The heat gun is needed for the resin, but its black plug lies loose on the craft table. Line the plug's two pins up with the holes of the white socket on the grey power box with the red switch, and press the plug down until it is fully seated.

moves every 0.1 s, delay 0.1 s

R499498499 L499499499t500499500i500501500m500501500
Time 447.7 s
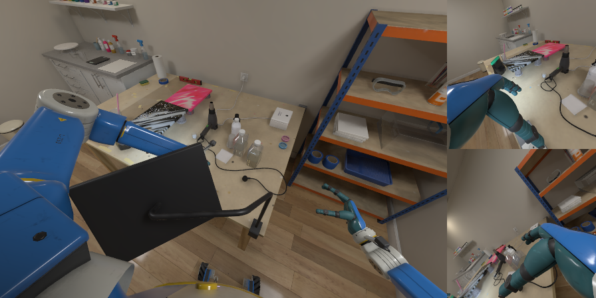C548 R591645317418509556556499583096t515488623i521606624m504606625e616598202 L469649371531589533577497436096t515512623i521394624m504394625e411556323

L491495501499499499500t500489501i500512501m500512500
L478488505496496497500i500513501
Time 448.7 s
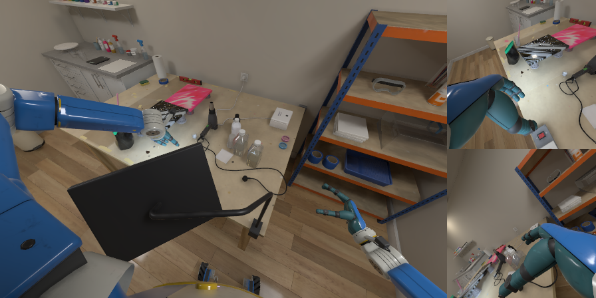C548 R591645317418509556556499583096t515488623i521606624m504606625e616598202 L433631381541589519586469459058t515489625i521417626m504415625e389538306

L454476511491492493500
L461479509492494494500i500498500
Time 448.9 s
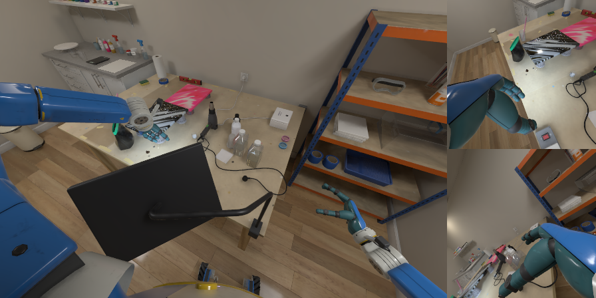C548 R591644317418509556556499583096t515488623i521606624m504606625e616598202 L424626384545588516586463466056t515488625i521418625m504416625e386535303

L471485506495496496500
L486492502498498498500
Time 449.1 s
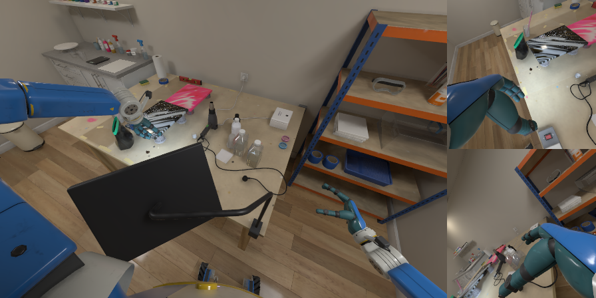C548 R591644317418509556556499583096t515488623i521606624m504606625e617598202 L418623385547587514586458470058t515489625i521416625m504417625e385534302

hold
hold
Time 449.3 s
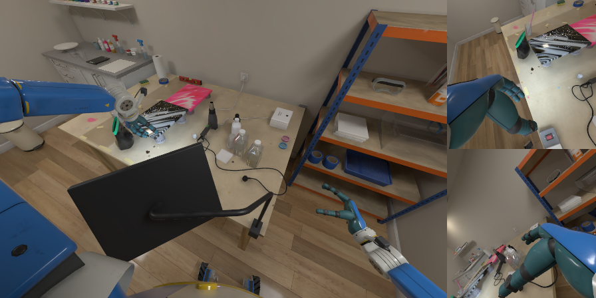C548 R591644317418509556556499583096t515488623i521606624m504606625e617598202 L417622385548587514586458471058t515489625i521416626m504417625e385534301

hold
hold
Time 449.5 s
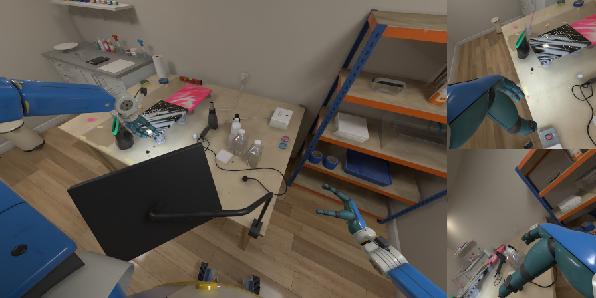C548 R591644317418509556556499583096t515488623i521606624m504606625e616598202 L417622385548587514586458471058t515489625i521416626m504417625e385534301

hold
L500498498
hold
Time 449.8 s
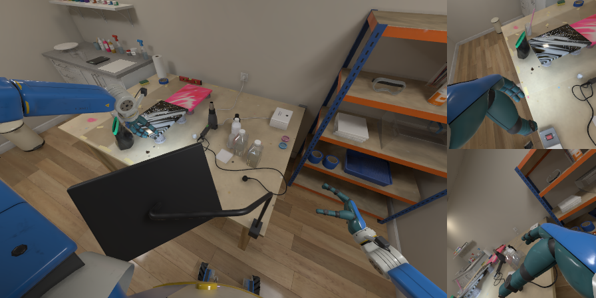C548 R591644317418509556556499583096t515488623i521606624m504606625e617598202 L417622385547587514586458471058t515489625i521416626m504417625e385534301

L500498498
R500499499
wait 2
B498502499
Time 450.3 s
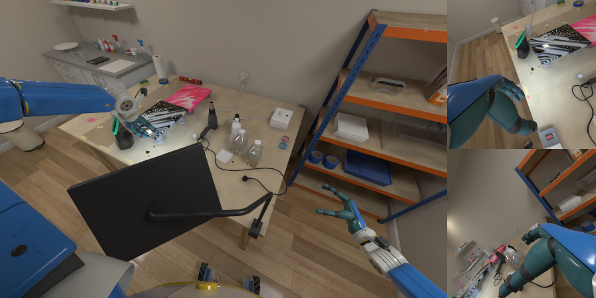C548 R591645317418509556556499583096t515488623i521606624m504606625e616598202 L417622385547587514586458471058t515489625i521416626m504417625e385534301

B494508495
B487516490
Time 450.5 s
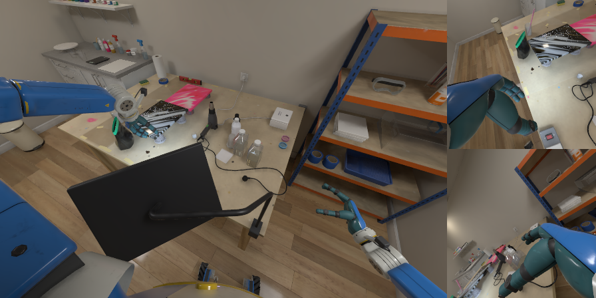C548 R591645317417509556556500583096t515488623i521606624m504606625e615598201 L417622385547587514586458471058t515489625i521416626m504417625e383534301

B480524485
B474532481
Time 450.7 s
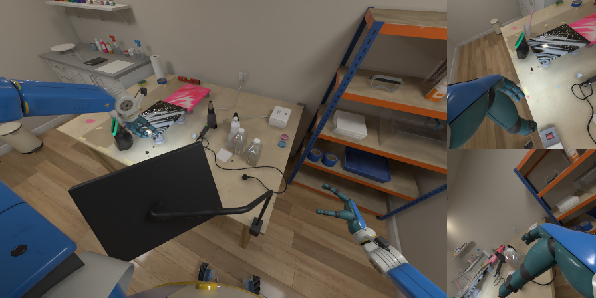C548 R590645317417509556556500583096t515488623i521606624m504606625e613598201 L416622385547587514586458471058t515489625i521416626m504417625e381534300

B469539477
B465545473
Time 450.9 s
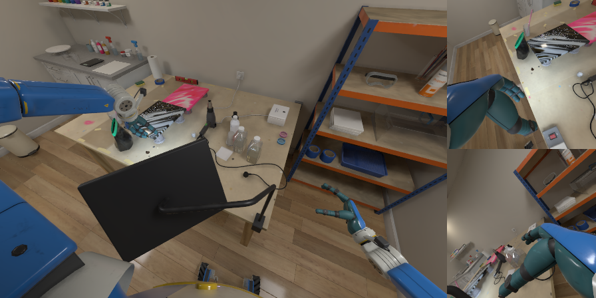C548 R589645317417509556556500583096t515488623i521606624m504606625e613598202 L415622385547587514586458471058t515489625i521416626m504417625e381534301

B461549470
B458553468
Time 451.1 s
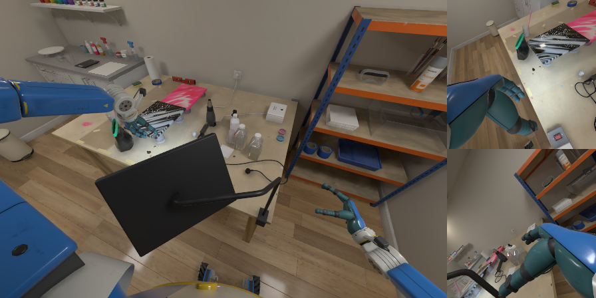C548 R590645318417509556556499583096t515488623i521606624m504606625e615598202 L416622385547587514586458471058t515489625i521416626m504417625e383534301

B456554466
B455556465
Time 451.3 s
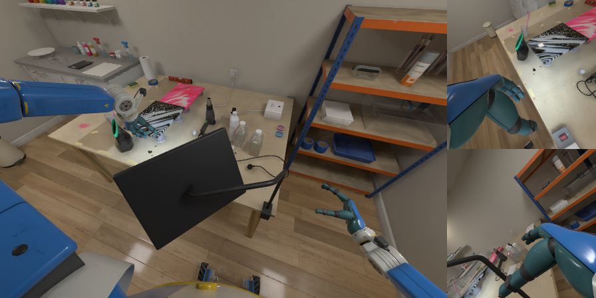C548 R590644317418509556556499583096t515488623i521606624m504606625e616598202 L416622385547587514586458471058t515489625i521416626m504417625e384534301

B456556466
B458554467
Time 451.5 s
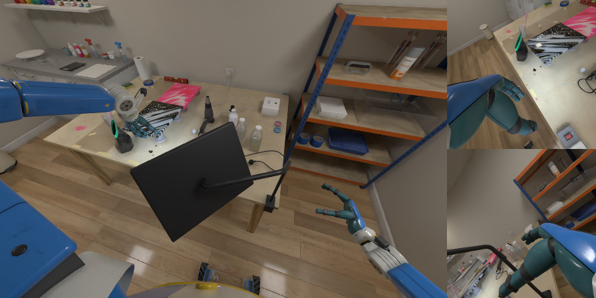C548 R591644318418509556556499583096t515488623i521606624m504606625e616598202 L417622385547587514586458471058t515489625i521416626m504417625e384534302

B459552469
B462547472
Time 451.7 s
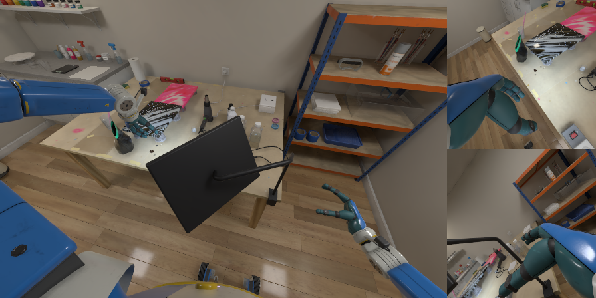C548 R591644318418509556556499583096t515488623i521606624m504606625e617598203 L417622385547587514586458471058t515489625i521416626m504417625e385534302

B466543474
B472535478
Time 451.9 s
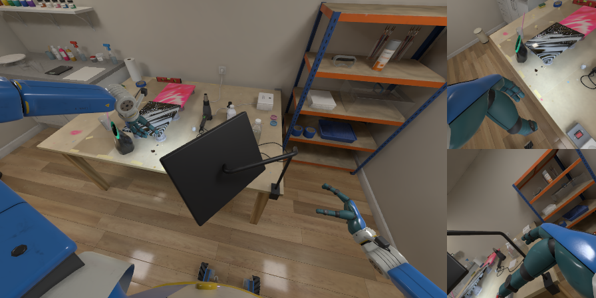C548 R592644318418509556556499583096t515488623i521606624m504606625e618598203 L418622385548587514586458471058t515489625i521416626m504417625e386534302

B477528482
B483521487
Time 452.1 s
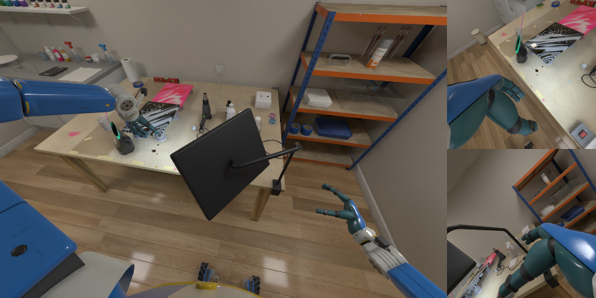C548 R592644318418509556556499583096t515488623i521606624m504606625e619598203 L418623385548587514586457471058t515489625i521416626m504417625e387534302

B490512492
B496506496
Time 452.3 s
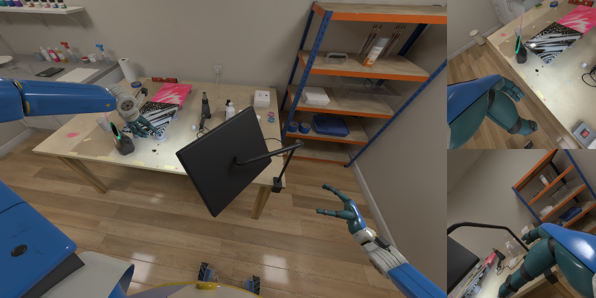C548 R592644318418509556556499583096t515488623i521606624m504606625e619598203 L418623385548587514586458471058t515489625i521416626m504417625e387534302

B499504495
B500508489
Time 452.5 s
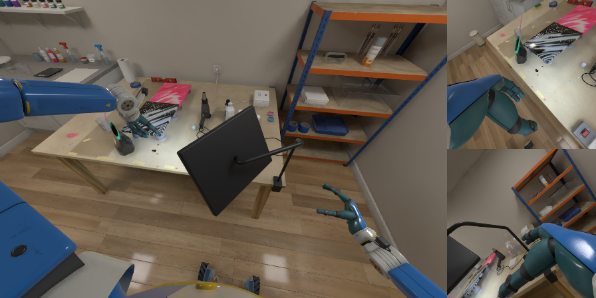C548 R592644318418509556556499583096t515488623i521606624m504606625e618598202 L418622385548587514586458471058t515489625i521416626m504417625e386534302

B500514481
B500521474
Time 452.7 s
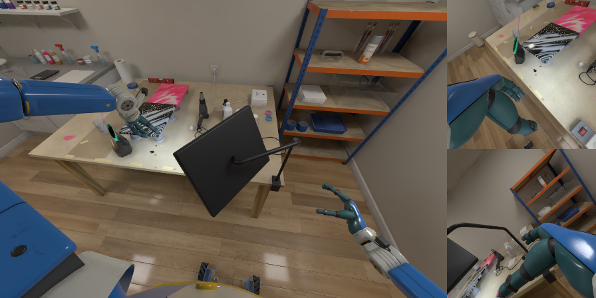C548 R590645318417509556556500583096t515488623i521606624m504606625e614598202 L417622385547587514586458471058t515489625i521416626m504417625e383534301

B499527466
B499532459
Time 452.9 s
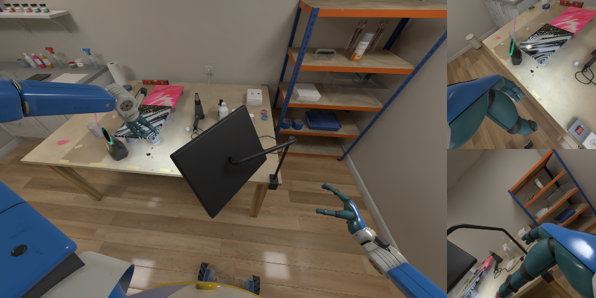C548 R590645318417509556556500583096t515488623i521606624m504606625e613598202 L416622385547587514586458471058t515489625i521416626m504417625e382534302

B499536453
B500542446
